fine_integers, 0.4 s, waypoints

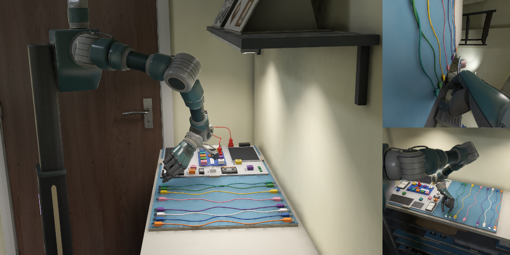R 270 -282 48, -70 26 -67, -34 -94 -1, 12, tips 15 28 124, 15 67 126, 6 43 74, -10 41 66, -21 39 60. Camera -209 -1780 593, 35 91 -23, 93 -37 -3
27004,-28221,4812,-27022,4706,12030,1246,1530,2761,12411,1508,6696,12577,618,4319,7381,-951,4056,6603,-2148,3892,5970

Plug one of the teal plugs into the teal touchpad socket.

27194,-27842,3333,-27097,4864,12054,1296,1562,2794,12411,1491,6698,12562,631,4339,7366,-953,4058,6579,-2141,3922,5911
